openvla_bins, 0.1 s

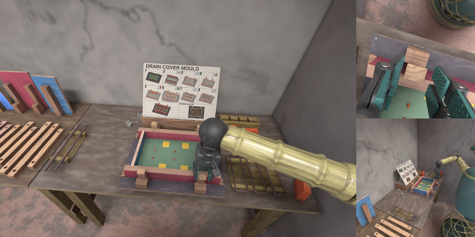R 97 213 646, -3 75 66, -100 -7 4, 43. Base. Camera 1492, 3 -74 -67

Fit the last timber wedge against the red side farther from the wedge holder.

128 128 128 128 128 128 29 128 128 128
